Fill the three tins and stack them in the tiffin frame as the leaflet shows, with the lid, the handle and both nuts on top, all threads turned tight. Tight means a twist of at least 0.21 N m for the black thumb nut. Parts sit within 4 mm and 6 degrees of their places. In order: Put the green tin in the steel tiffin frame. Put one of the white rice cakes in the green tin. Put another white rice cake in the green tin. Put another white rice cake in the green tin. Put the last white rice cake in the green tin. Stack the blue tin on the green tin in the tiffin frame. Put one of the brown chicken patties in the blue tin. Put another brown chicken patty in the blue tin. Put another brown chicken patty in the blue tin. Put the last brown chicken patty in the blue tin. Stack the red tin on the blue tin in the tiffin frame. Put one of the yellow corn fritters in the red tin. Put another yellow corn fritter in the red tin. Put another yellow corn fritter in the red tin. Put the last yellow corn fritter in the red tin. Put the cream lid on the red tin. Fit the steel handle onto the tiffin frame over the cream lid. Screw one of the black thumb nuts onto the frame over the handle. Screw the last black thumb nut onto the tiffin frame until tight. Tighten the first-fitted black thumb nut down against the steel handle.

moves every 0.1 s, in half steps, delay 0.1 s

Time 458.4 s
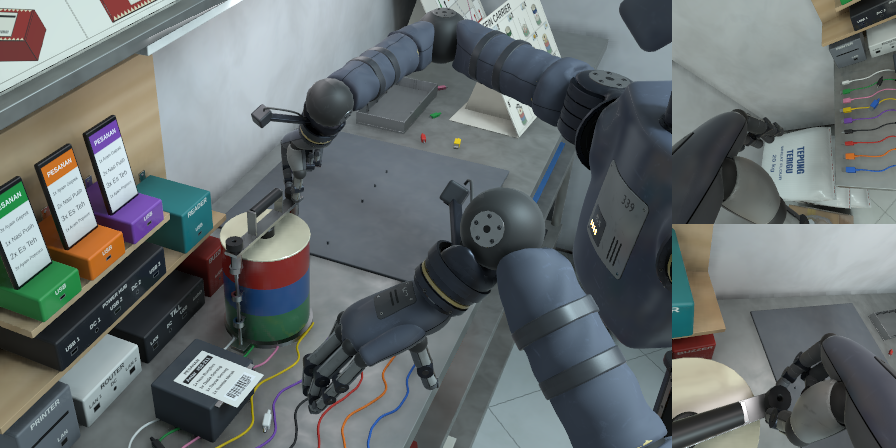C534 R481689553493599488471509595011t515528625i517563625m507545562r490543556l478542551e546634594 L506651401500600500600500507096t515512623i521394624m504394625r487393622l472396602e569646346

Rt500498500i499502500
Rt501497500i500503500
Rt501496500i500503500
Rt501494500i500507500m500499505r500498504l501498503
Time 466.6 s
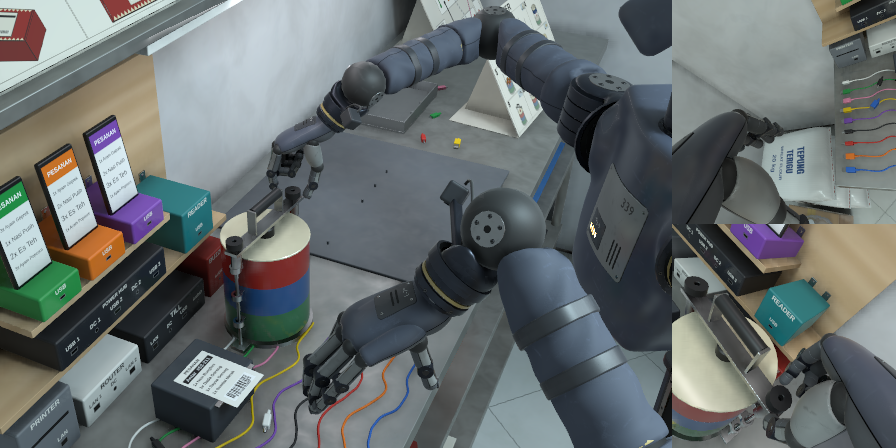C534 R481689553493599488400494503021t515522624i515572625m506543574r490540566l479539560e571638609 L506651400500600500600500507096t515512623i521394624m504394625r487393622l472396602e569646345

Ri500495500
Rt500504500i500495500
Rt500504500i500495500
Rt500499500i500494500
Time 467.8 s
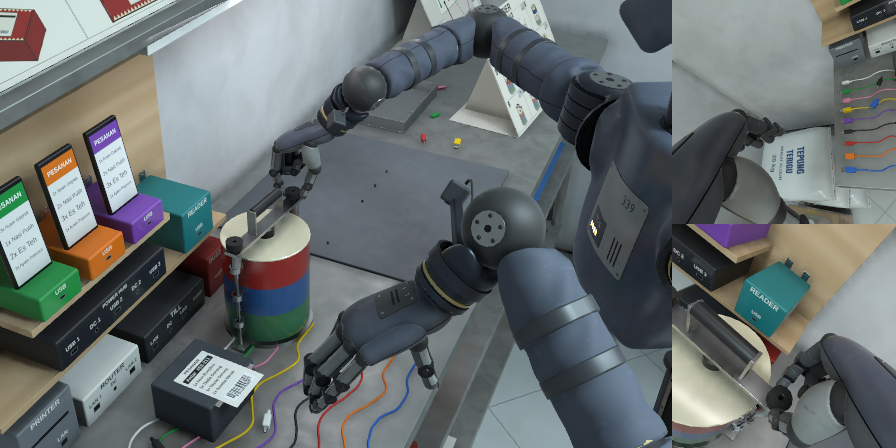C534 R481689553494599487408499539008t510530623i517563625m507544568r491540560l479540554e565637607 L506651400500600500600500507096t515512623i521394624m504394625r487393622l472396602e569646346

Rt511532487m500500497r499500497l500500498
Rt514533486m500500497l500501498
hold
R503500503501502499500t514533486m500501498r500501499l500501499
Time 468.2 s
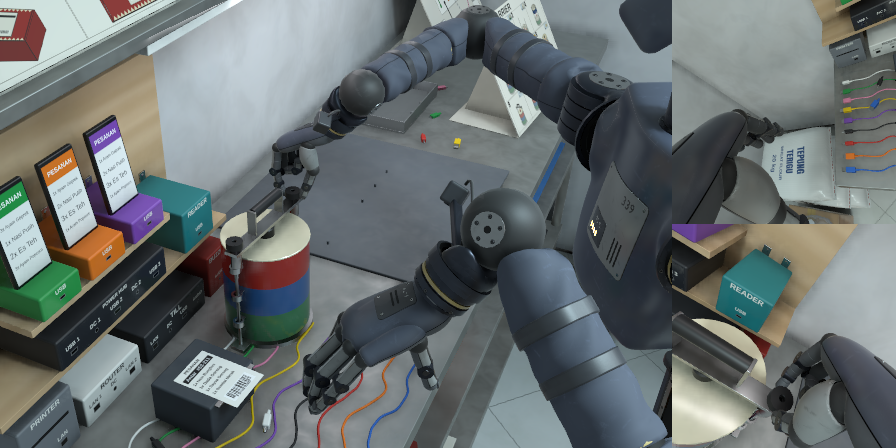C534 R481689553493599487411499545008t509530623i517563625m507544565r490540558l479541552e563637606 L506651401500600500600500507096t515512623i521394624m504394625r487393622l472396602e569646346

R501500501500510497500
R501500501499520496500
R503500503497524497500t515533485m500501499r500501499l500501499
R504500501499524499500e483492491
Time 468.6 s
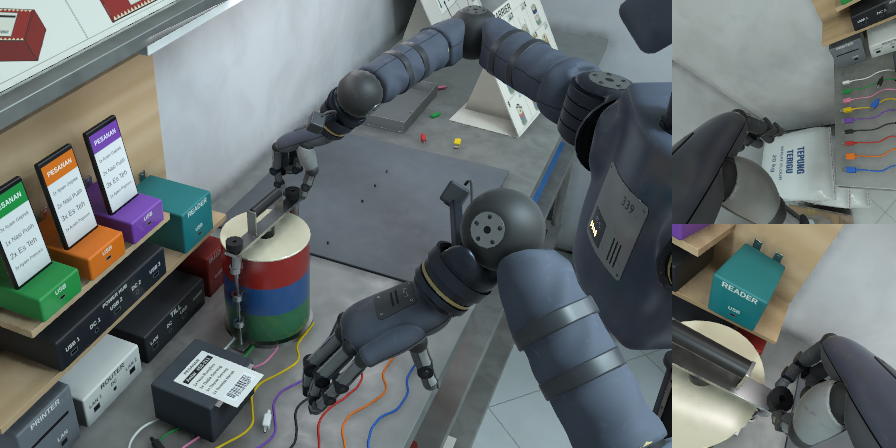C534 R480689553493599487416501555009t508530623i518562625m507545563r490541557l478542551e561637605 L506651400500600500600500507096t515512623i521394624m504394625r487393622l472396602e569646346

R504500501500516497500t518533485r500501499 Le499500501
Rt514526491i502476490
Rt505509498i500491497
Rt500499500i499501500
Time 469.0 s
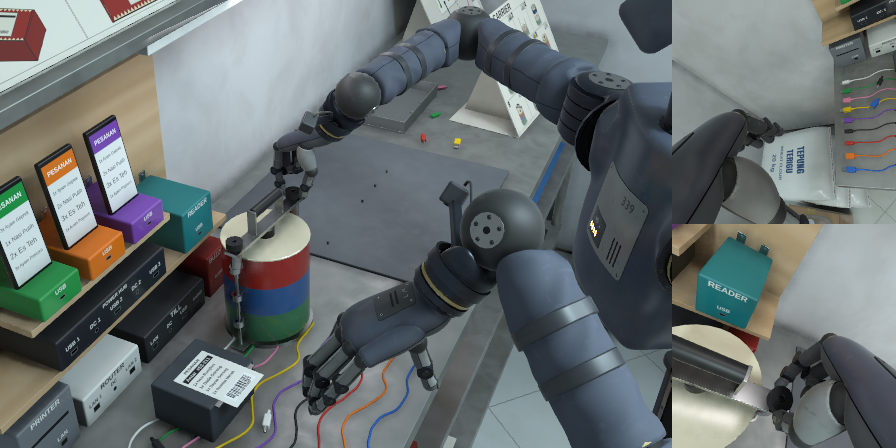C534 R481689553493599487420502560009t507530623i519563625m507546563r490542556l478542551e559637604 L506651400500600500600500507096t515512623i521394624m504394625r487393622l472396602e569646346

Rt500498500i499502500r500499501
Rt501497500i499503500
Rt501496500i500503500
Rt504493501i499507500m500499505r500499504l500500503
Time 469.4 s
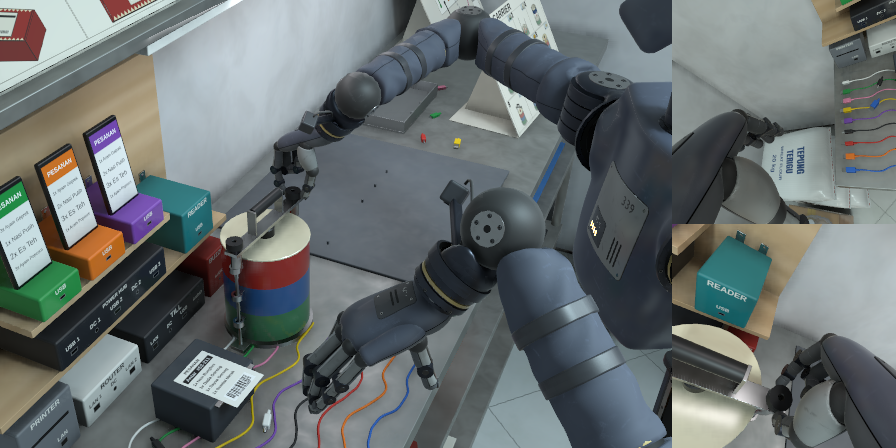C534 R481689553493599487420502560015t507527623i518567625m507546563r490541557l478542551e559636604 L506651401500600500600500507096t515512623i521394624m504394625r487393622l472396602e569646346

Rt506495501i498507500m500499506l501498505
Ri498503500m500500506r499501505l501497506
Rt503499501i498500500m500500506r500500505l500499503
Rt502500500m500499505r500500504l500500502
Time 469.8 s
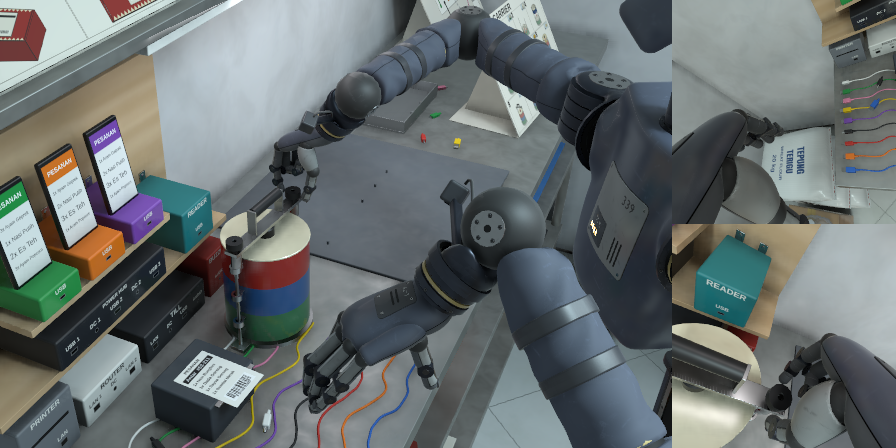C534 R481689553494599487420502561022t513521624i516573626m507545570r490541563l478540557e559636604 L506651401500600500600500507096t515512623i521394624m504394625r487393622l472396602e569646346

Rr500499503l500499502
Rl501499503
Rm500500501r500500501l500500501
Rl500500501
R500498500
R500490500e500492500
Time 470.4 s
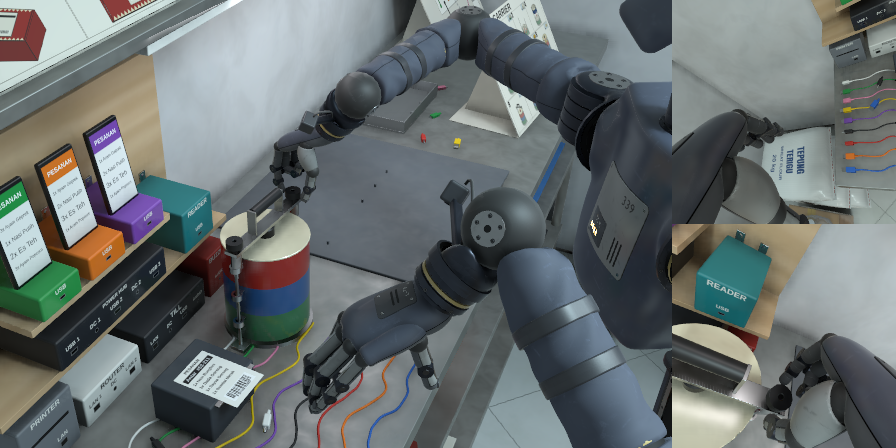C534 R481689553494599487420502560021t514522624i515572626m507543574r490540566l478539559e559636604 L506651401500600500600500507096t515512623i521394624m504394625r487393622l472396602e569646346

R500480500e500488500
R500470500e503488500 Le499502501
R501460499e504486501
R503438497
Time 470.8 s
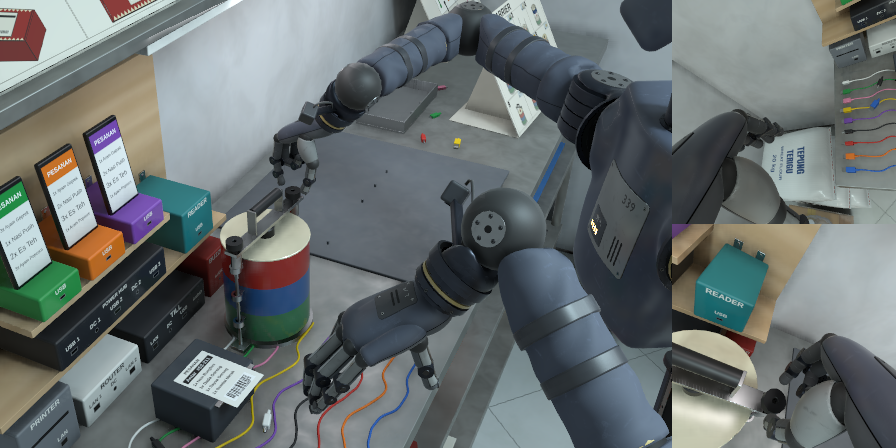C534 R481683553493599487420502560021t514522624i515572626m507544574r490540566l478539560e559634604 L506652401500600500600500507096t515512623i521394624m504394625r487393622l472396602e569647346

R510422493t501495500i500504500
R533424476t501487500i500512500
R557434461t500480500i500520500
R571446449t500478500i500522500
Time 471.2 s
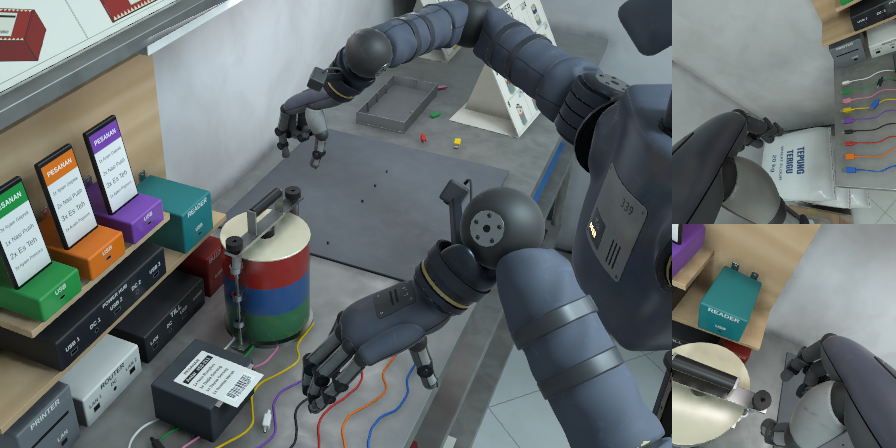C534 R488667548493599487420502561039t515510624i515585626m507544574r490540566l478539560e560629603 L506651401500600500600500507096t515512623i521394624m504394625r487393622l472396602e569647346

R578458445
R574466446t500492500
R565470452
R548478466
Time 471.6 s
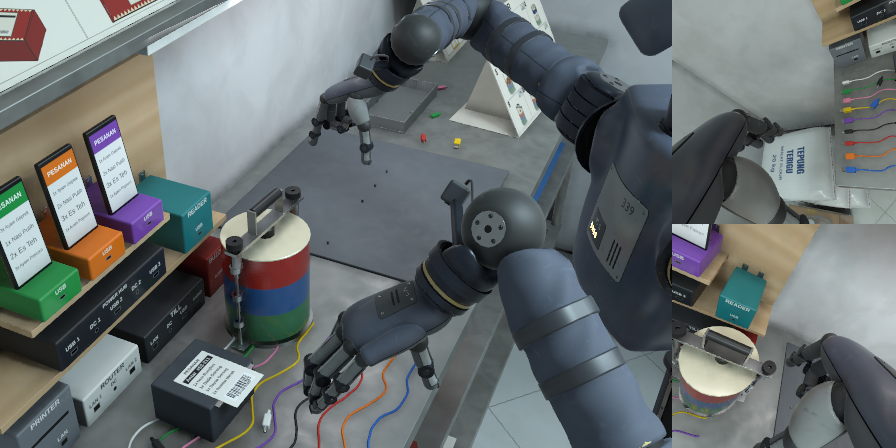C534 R504658537493599488420502561062t515494624i515599626m507544574r490540566l478539560e557625601 L506651401500600500600500507096t515512623i521394624m504394625r487393622l472396602e569647346

R530488479e493482493
R513494490
hold
hold
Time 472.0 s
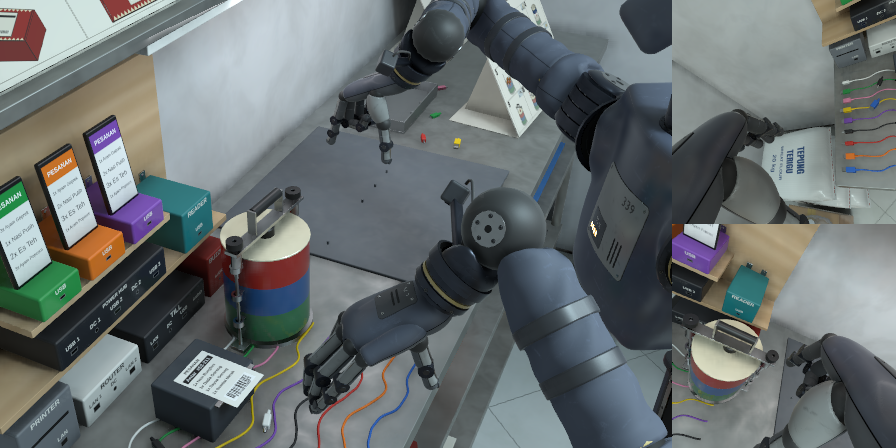C534 R507656534493599488420502561062t515494624i515599626m507544574r490540566l478539560e556622600 L506651400500600500600500507096t515512623i521394624m504394625r487393622l472396602e569646346

hold
hold
hold
hold
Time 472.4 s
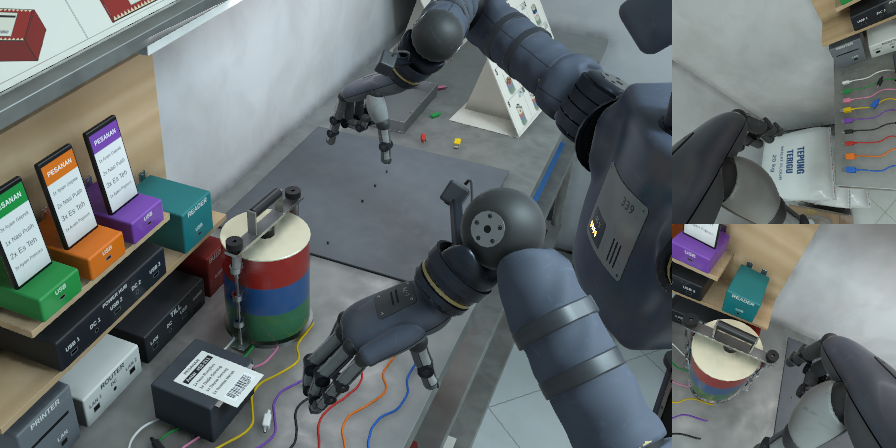C534 R507656534493599487420502561062t515494624i515599626m507544574r490540566l478539560e556622600 L506651400500600500600500507096t515512623i521394624m504394625r487393622l472396602e569646346

hold
hold
hold
hold
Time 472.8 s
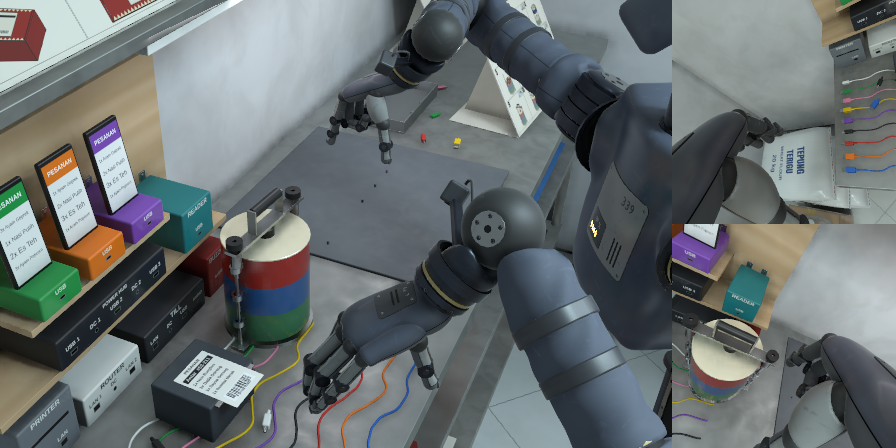C534 R507657534493599487420502561062t515494624i515599626m507544574r490540566l478539560e556622600 L506651401500600500600500507096t515512623i521394624m504394625r487393622l472396602e569646346

done
